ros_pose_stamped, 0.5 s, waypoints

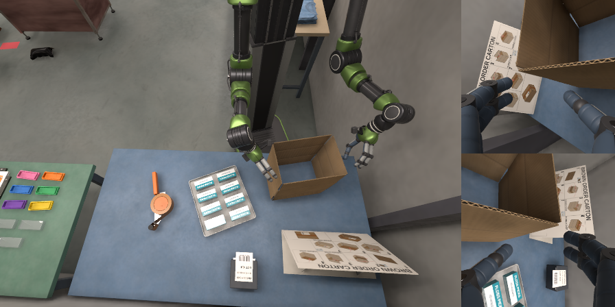R 603 -235 1081, 65 45 -61, 70 -6 71, 67, tips 0 -43 145, 12 42 146, -12 42 146. L 635 121 1082, 57 -55 -61, -71 6 -71, 68, tips 0 43 145, 12 -42 147, -12 -42 146. Base. Camera 856 -441 1910, -41 8 -91, 24 97 -3
right_pose: {position: {x: 0.6025, y: -0.2347, z: 1.0813}, orientation: {x: 0.590, y: 0.677, z: 0.427, w: 0.109}}
right_gripper: {position: 0.0674}
right_thumb: {thumb_x: 0.0000, thumb_y: -0.0429, thumb_z: 0.1452}
right_index: {index_x: 0.0115, index_y: 0.0417, index_z: 0.1465}
right_middle: {middle_x: -0.0115, middle_y: 0.0415, middle_z: 0.1464}
left_pose: {position: {x: 0.6353, y: 0.1208, z: 1.0822}, orientation: {x: -0.532, y: 0.723, z: -0.434, w: 0.074}}
left_gripper: {position: 0.0676}
left_thumb: {thumb_x: 0.0000, thumb_y: 0.0429, thumb_z: 0.1452}
left_index: {index_x: 0.0115, index_y: -0.0419, index_z: 0.1466}
left_middle: {middle_x: -0.0115, middle_y: -0.0417, middle_z: 0.1464}
base: {forward: 0.0000, left: 0.0000, turn_left: 0.000}

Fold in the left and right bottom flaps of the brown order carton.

right_pose: {position: {x: 0.6058, y: -0.2035, z: 1.0814}, orientation: {x: 0.595, y: 0.678, z: 0.415, w: 0.120}}
right_gripper: {position: 0.0678}
right_thumb: {thumb_x: 0.0000, thumb_y: -0.0432, thumb_z: 0.1452}
right_index: {index_x: 0.0115, index_y: 0.0421, index_z: 0.1465}
right_middle: {middle_x: -0.0115, middle_y: 0.0419, middle_z: 0.1464}
left_pose: {position: {x: 0.6302, y: 0.0889, z: 1.0825}, orientation: {x: -0.537, y: 0.722, z: -0.428, w: 0.085}}
left_gripper: {position: 0.0682}
left_thumb: {thumb_x: 0.0000, thumb_y: 0.0432, thumb_z: 0.1452}
left_index: {index_x: 0.0115, index_y: -0.0422, index_z: 0.1466}
left_middle: {middle_x: -0.0115, middle_y: -0.0413, middle_z: 0.1464}
base: {forward: 0.0001, left: -0.0001, turn_left: 0.000}
